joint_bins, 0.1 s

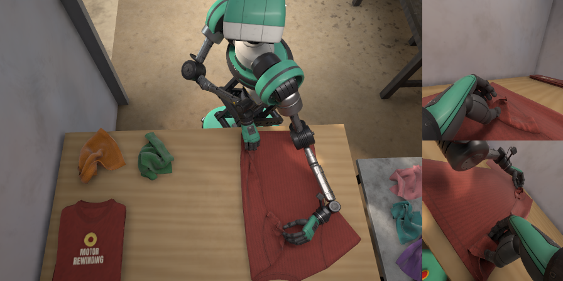R joints 55 -7 -92 106 33 -71 26, 173 262 823, 1 0 -100, 11 99 0, 29, tips 14 23 124, 21 66 125, 4 67 125, -12 67 122, -27 69 109. L joints -7 29 75 65 104 -72 -40, 279 687 845, 77 -40 -51, -63 -64 -44, 24, tips 15 -27 124, 21 -66 125, 4 -66 125, -12 -67 122, -28 -69 109. Torso joints 237. Base. Camera 637 665 2176, -20 -35 -92, -87 50 0

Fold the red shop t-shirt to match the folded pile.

128 129 128 129 128 127 129 114 128 128 128 128 127 128 128 128 128 128 127 128 128 127 128 126 129 128 129 127 128 129 78 128 126 128 128 131 128 128 130 128 128 130 128 129 130 128 128 128 128 128
